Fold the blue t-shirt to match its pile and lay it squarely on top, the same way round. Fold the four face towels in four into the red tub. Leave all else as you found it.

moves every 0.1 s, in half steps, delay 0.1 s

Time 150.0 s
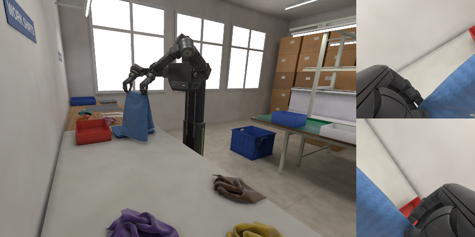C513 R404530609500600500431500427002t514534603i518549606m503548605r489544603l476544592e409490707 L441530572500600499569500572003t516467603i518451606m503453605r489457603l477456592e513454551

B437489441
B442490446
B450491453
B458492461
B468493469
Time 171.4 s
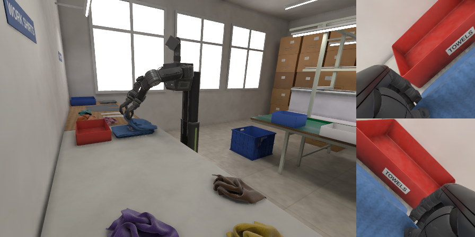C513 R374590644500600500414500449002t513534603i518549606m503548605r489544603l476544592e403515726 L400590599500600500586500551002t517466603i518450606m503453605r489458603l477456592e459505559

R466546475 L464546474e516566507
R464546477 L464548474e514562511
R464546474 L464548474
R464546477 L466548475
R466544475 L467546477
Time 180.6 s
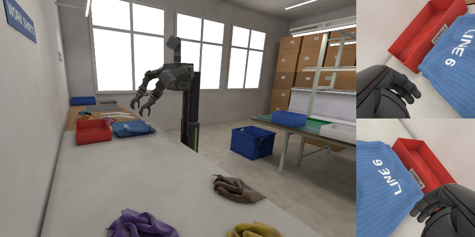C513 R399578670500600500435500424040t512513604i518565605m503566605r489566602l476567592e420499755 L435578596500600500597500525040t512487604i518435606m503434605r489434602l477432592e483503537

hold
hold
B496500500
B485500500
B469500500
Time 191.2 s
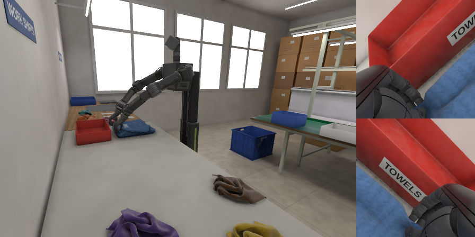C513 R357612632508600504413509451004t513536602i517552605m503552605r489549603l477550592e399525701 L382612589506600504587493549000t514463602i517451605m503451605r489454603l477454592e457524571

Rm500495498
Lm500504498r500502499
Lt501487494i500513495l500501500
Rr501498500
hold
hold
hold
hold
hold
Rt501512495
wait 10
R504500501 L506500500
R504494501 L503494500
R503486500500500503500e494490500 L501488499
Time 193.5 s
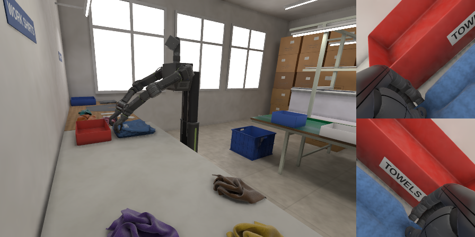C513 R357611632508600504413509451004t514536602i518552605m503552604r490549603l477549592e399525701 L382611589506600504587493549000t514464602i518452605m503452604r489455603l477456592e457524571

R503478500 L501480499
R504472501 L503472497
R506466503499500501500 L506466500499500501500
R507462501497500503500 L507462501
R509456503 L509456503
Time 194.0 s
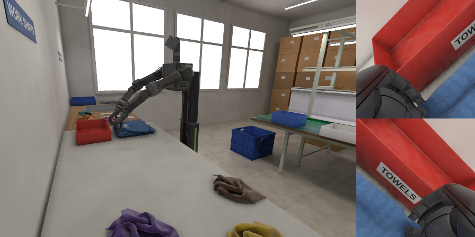C513 R357606632506600503413507451003t514536602i518552605m503551604r490548603l477549592e398522704 L382606589506600503587493549000t514464602i518452605m503452604r489456603l477456592e457521568

R510452504499500504500 L510452504500500503500
R511446505 L511446505499500504500e499466475
R513442507 L514442505e501464473
R514438505499500501500 L516440507e499460475
R516436507497500503500 L516438507499500501500
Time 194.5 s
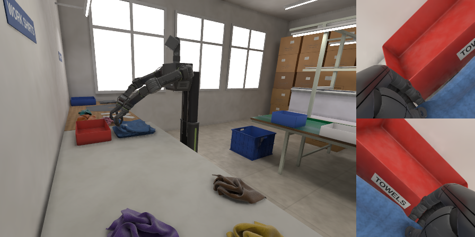C513 R359596633504600503413505451003t514536602i518552605m503551604r490548603l477549592e397517709 L384596590504600502587496549000t514464602i518452605m503452604r489456603l477456592e458514562

R517432508 L516432507
R517432508 L516432507497500503500
R514450505499500501500e496474516 L514450505
hold
L506490500
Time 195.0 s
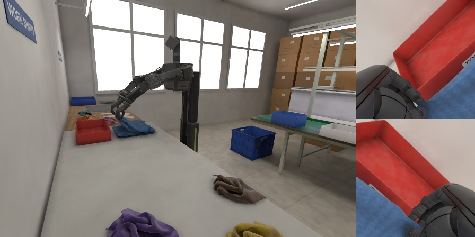C513 R361584635502600501413502451003t513536602i518552605m503551604r490548603l477549592e397512715 L386585591502600501587498549000t514464602i518452605m503452604r489456603l477456592e459508557

hold
Rl500499500
hold
hold
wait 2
L501498499
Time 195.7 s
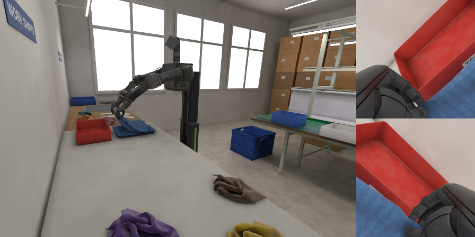C513 R361584635502600501413503451003t514536602i518552605m503551604r490548603l477548592e397512715 L386584591502600501587497549000t514464602i518452605m503452604r489456603l477456592e459508557

hold
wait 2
R509472503 L509472503
R514446505500500503500 L514446505500500503500e504466484
R519422510 L520422508
R523414511499500504500 L523414511499500504500
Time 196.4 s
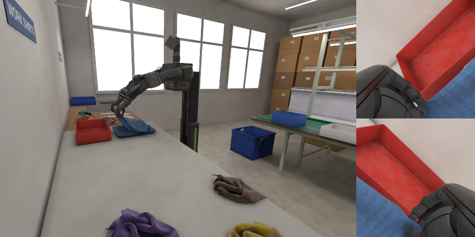C513 R363576635501600501413501451003t514536602i518552605m503551604r490548603l477548592e397509717 L388576592501600501587499549000t514464602i518452605m503452604r489456603l477456592e459504555

R523408511 L524408512
R523406511 L524406512e507442481
R524406512e502460524 L524406512e503424489
R524406512e502458524 L524406512e500404497
R527406512500500500500e503454520 L526406514e502392504
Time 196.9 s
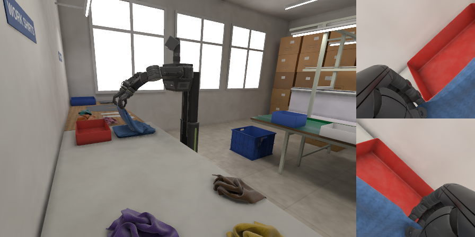C513 R367558638500600500413500451003t513536602i518552605m503551604r490548603l477548592e397502724 L392557595500600500587500549000t514464602i518452605m503452604r489456603l477456592e461490552

R529408514 L527408512e504388510
R529406514i499489497 L529406514e510392513
R529406514 L529406514e516396515
R529406514r500498499 L531406513e521408512
R529412514t501513495i499488496m501495499 L529412514e523416514
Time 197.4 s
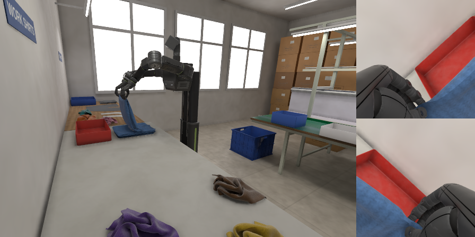C513 R372541641500600500413500451003t513535602i518551605m503551604r490548603l477548592e399494728 L397541597500600500587500549000t514464602i518452605m503452604r489456602l477456592e463469554

R521436509 L523436508
R514464505e500482503 L513464504
Rt502514494i500487496m500495498r500498500l500499500e499490499
hold
hold
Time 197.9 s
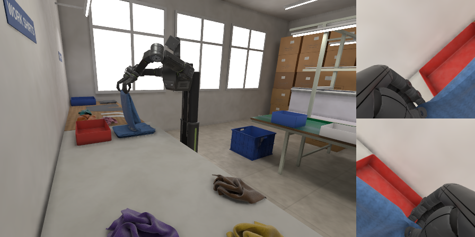C513 R374533642500600500413500451003t514535603i519551606m503550605r490546602l477547592e399490730 L399533598500600500587500549000t514464602i518452605m503452604r489456602l477456592e465461555

Rt501515494m500494498r500498500l500499500
Ri498487495
L506498500
R503492500t501516493r500498499l500499500 L506492500
R503480500i499486495m501494497e499480499 L504480498e499482501
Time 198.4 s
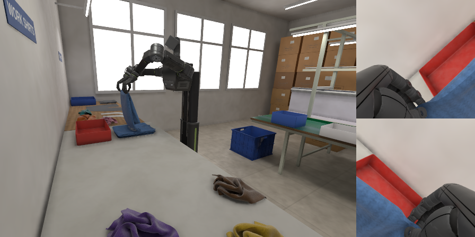C513 R374533642500600500413500451003t513535603i518551606m503550605r489545603l476546592e399490730 L399533599500600500587500549000t514464602i518452605m503452604r489456602l477456592e466461555

R503460500e499462499 L503460500e499464501
R504444498e499446499 L503444500e499448501
R506440500e498442496 L504440498e500444500
R504444498e498444496 L504444498e497448500
R504460498e499456499 L504460498e497460500
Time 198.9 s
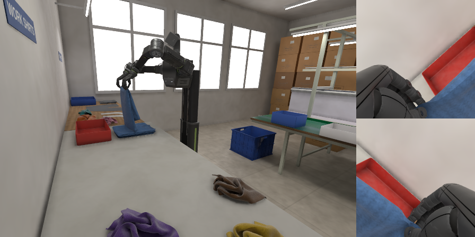C513 R374523642500600500413500451003t514535603i518551606m504550605r489545602l476545592e399481730 L399523599500600500587500549000t514464602i518452605m503452604r489456602l477456592e466452555

hold
R503492500
hold
hold
hold
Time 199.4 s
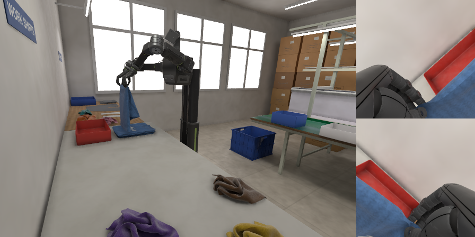C513 R374521642500600500413500451003t514535603i518551606m504550605r489545602l476545592e399477730 L399520599500600500587499549000t514464602i518452605m503452604r489456602l477456592e465449555

hold
R504496498
hold
hold
hold
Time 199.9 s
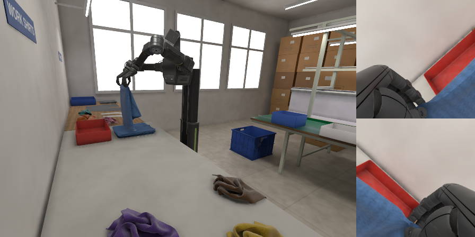C513 R374520642500600500413500451003t514535603i518551606m504550605r489545602l476545592e399477730 L399520599500600500587500549000t514464602i518452605m503452604r489456602l477456592e466449555

hold
hold
hold
hold
hold
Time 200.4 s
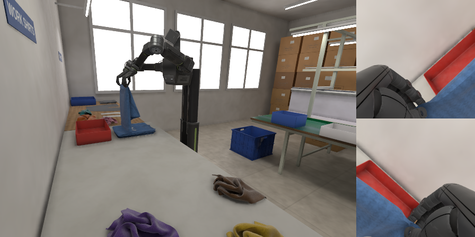C513 R374520642500600500413500451003t514535603i518551606m504550605r489545602l476545592e399477730 L399520599500600500587500549000t514464602i518452605m503452604r489456602l477456592e465449555

hold
B498500500
B490500500
B478500501
B464500501
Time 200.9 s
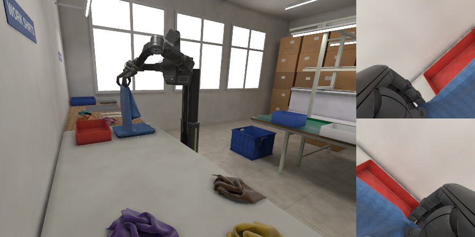C513 R378521644501600500413501451003t514535603i518551606m504550605r489545602l476545592e403477732 L403521600501600501587499549000t514464602i518452605m503452604r489456602l477456592e469449557

B453500501
B444500501
B437500501
B434500501
B434500502
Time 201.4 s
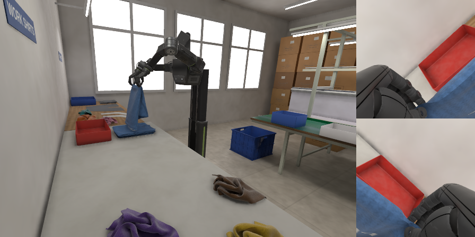C513 R404520658500600500413500450003t514535603i518551606m504550605r489545602l476545592e428477746 L429520615500600500587500550000t514464602i518452605m503452604r489456602l477456592e495448571

B437499502
B443499501
B451500501
B462500501
B474500501
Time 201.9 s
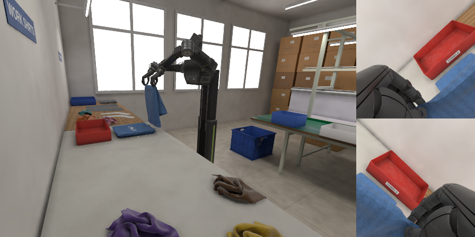C513 R428520672500600500413500450003t514535603i518551606m504550605r489545602l476545592e452477759 L454520628500600500587500550000t514464602i518452605m503452604r489456602l477456592e519449585

B488500500
hold
hold
hold
hold
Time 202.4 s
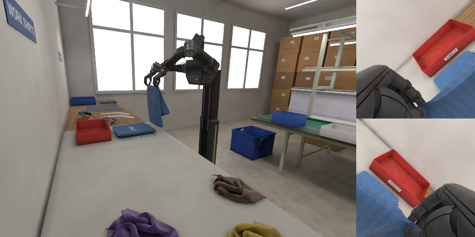C513 R429521672501600500413501450003t514535603i518551606m504550605r489545602l476545592e454477760 L454521629501600501586499550000t514464602i518452605m503452604r489456602l477456592e522449586

hold
hold
hold
hold
hold
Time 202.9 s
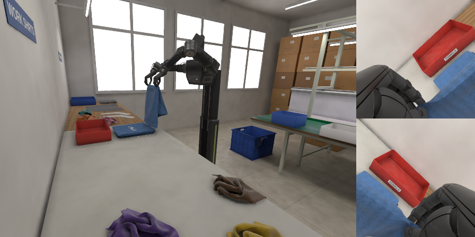C513 R430520673500600500413500450003t514535603i518551606m504550605r489545602l476545592e454477760 L456520629500600500587500550000t514464602i518452605m503452604r489456602l477456592e522449586

hold
hold
hold
L506498500
hold
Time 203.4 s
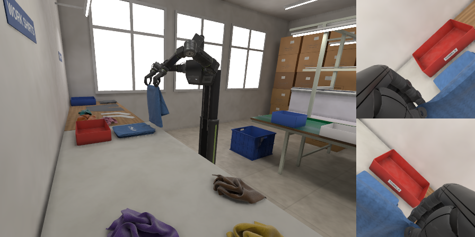C513 R430520673500600500413500450003t514535603i518551606m504550605r489545602l476545592e454477761 L456520629500600500587500550000t514464602i518452605m503452604r489456602l477456592e522449586

hold
hold
hold
hold
hold
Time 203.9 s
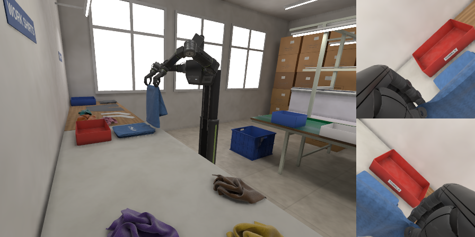C513 R430520672500600500413500450003t514535603i518551606m504550605r489545602l476545592e454477760 L456520629500600500587500550000t514464602i518452605m503452604r489456602l477456592e522449586

hold
hold
hold
hold
hold
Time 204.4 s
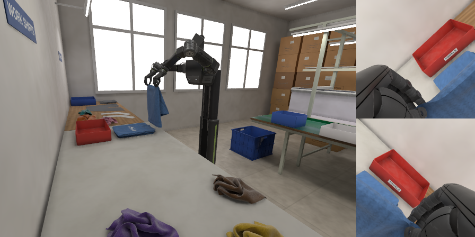C513 R430520672500600500413500450003t514535603i518551606m504550605r489545602l476545592e454477760 L455520629500600500587500550000t514464602i518452605m503452604r489456602l477456592e522449586

hold
hold
hold
R523504511 L521504509
R540510522500502500500e512496520 L537510522499502501500e500486508
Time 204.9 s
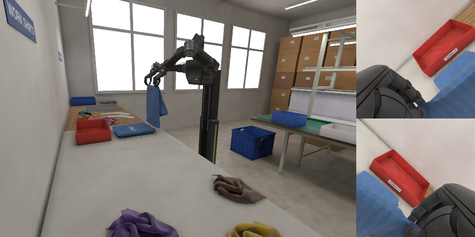C513 R431521673500600500413500450003t514535603i518551606m504550605r489545602l476545592e455477761 L457521630500600500586500550000t514464602i518452605m503452604r489456602l477456592e522449586

R550516529e515494525 L547516529e498476517
R549518530e515494525 L547520529e495478520
R540524525 L539526523
R529530519 L530532518
R521536512 L521536512
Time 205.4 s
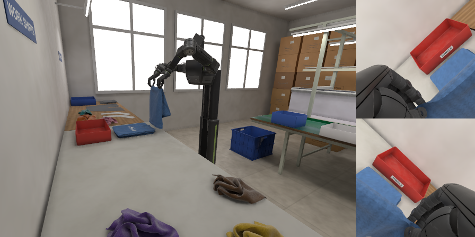C513 R439526679500600500413500451003t514535603i518551606m504550605r489545602l476545592e457477766 L464526635500600500587501549000t514464602i518452605m503452604r489456602l477456592e521446589

R514538508 L514536508
R506536503 L506536503
R499534499 L499534499e486534497
R487530490 L487530490
R478528485 L478528485
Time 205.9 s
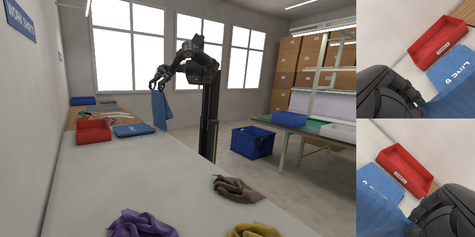C513 R439533679500600500413500451003t514535603i518551606m504550605r489545602l476545592e458480766 L464533636500600500587500549000t514464602i518452605m503452604r489456602l477456592e518452590

R467524479 L467524477
R458520474 L460522473
R450516469 L450518469
R443514464 L443516464
R437512462 L437514462e491538495
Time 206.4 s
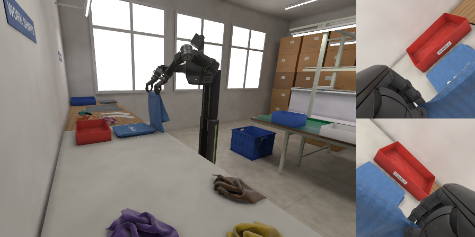C513 R430537674501600500413501451003t514535603i518551606m504550605r489545602l476545592e455482761 L455537630500600500587500549000t514464602i518452605m503452604r489456602l477456592e516457589

R433512460 L434512459e494556486
R431512459 L431512456e493554490
R430514458 L431514456e489546500
R431516459 L431516456e483538512
R431518459 L433520460e481536517
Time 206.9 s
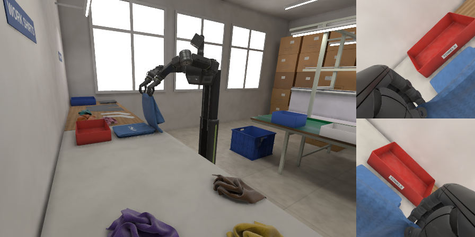C513 R415541665501600500413501451003t514535603i518551606m504550605r489545602l476545592e450483751 L440541622501600500587500549000t514464602i518452605m503452604r489456602l477456592e514466588

R434522462 L434522462e481536520
R438526463 L438526463e481536523
R444530466 L444530466e477542527
R450536469 L450536469e479546527
R456540471 L456540471e478548529
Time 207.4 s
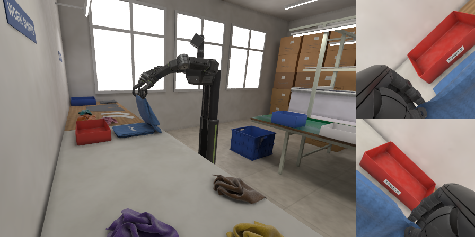C513 R402547658501600500413501450003t514535603i518551606m504550605r489545602l476545592e448486740 L427547615501600500587500549000t514464602i518452605m503452604r489456602l477456592e510473593

R458544474 L458544474
R460544475 L460544475
R461546477500500503500 L461546477
R463546478 L463546478
R467544479 L466544481
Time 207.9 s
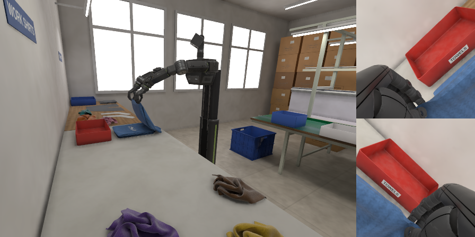C513 R393556653501600500413501450003t514535603i518551606m504550605r489545602l476545592e447491730 L418556609500600500587500549000t514464602i518452605m503452604r489456602l477456592e507484600

R478530485 L477532486
hold
R500502497
R503498500
hold
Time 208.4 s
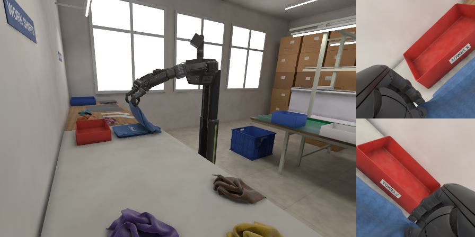C513 R390561651500600500413500450003t514535603i518551606m504550605r489545602l476545592e447494725 L415561608500600500587500549000t514464602i518452605m503452604r489456602l477456592e505489604

hold
hold
hold
hold
hold
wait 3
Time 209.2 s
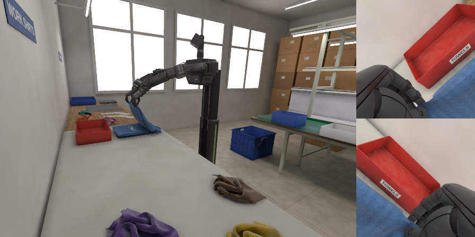C513 R390561651500600500413500451003t514535603i518551606m504550605r489545602l476545592e448494725 L415561608500600500587500549000t514464602i518452605m503452604r489456602l477456592e505489604

hold
L506498500
R507496501 L508498500 B501500500
R510496501 L510498501 B502500500
R511498503 L511498503 B504500500
R511498503 L513498504 B505500500
R511498505 L516498504 B505500500
R514498505 L517498505 B506500500
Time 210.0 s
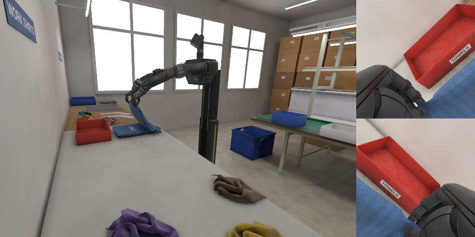C513 R390561651500600500413500451003t514535603i518551606m504550605r489545602l476545592e446494726 L414561607500600500587500549000t514464602i518452605m503452604r489456602l477456592e504488602

R520496508 L520498508 B507500500
R523498508 L521498509 B508500500
R521498509 L524498509 B508499499
R523498511 L524498509 B509499499
R524498512 L526498511 B510500500
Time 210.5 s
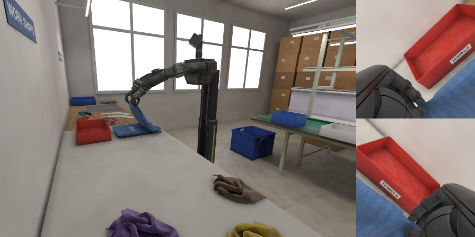C513 R389560651500600500413500451003t514535603i518551606m504550605r489545602l476545592e442494728 L414561608500600500587500549000t514464602i518452605m503452604r489456602l477456592e502486597

R527498512 L527498512 B511500500
R530498512 L530498512 B512500500
R533498512 L533498512 B512499500
R533498515 L533498515 B513500500
R533498515 L534498516 B514500499
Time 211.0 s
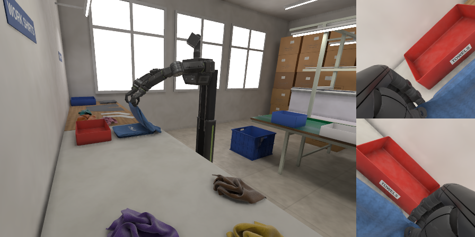C513 R389561651500600500413500451003t514535603i518551606m504550605r489545602l476545592e438494730 L414561607500600500587500549000t514464602i518452605m503452604r489456602l477456592e498484590

R534498516e500494517 L534496516 B514500499
R534498516 L536498515 B514499499
R537498516 L537498516 B515499500
R537498519 L540498516e505490489 B516499500
R539498518 L540500519e507486490 B517500500
